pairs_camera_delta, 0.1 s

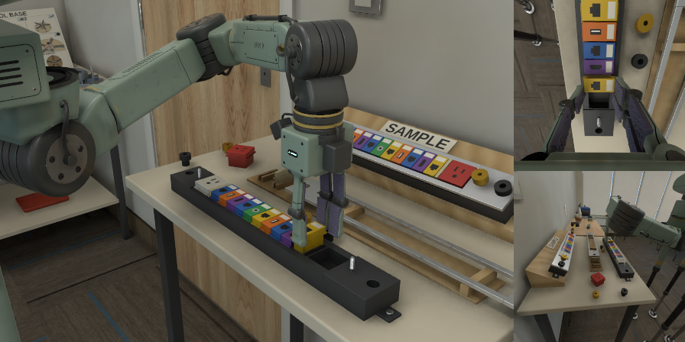R 81 77 744, 2 92 40, 79 -26 55, 43. Base. Camera 438, -2 -92 -40

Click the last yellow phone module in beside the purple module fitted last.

position x=+0 y=+3 z=+1 rotation rx=-0.1 ry=+0.1 rz=-0.3 grip=-10
